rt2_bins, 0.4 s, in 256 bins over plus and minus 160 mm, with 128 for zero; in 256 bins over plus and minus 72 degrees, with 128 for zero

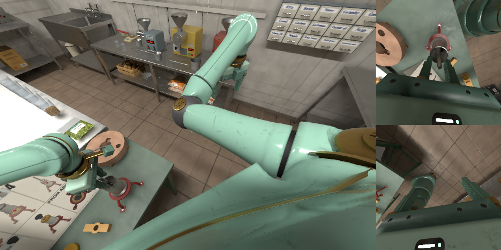R 431 -374 349, 0 0 -100, 0 -100 0, 110. L 338 184 221, 0 0 -100, -99 10 0, 30. Base. Camera 101 -33 682, 55 -27 -79, -44 -90 0

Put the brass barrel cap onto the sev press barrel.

0 128 128 128 128 128 128 0 128 127 169 128 129 128 186 128 128 128
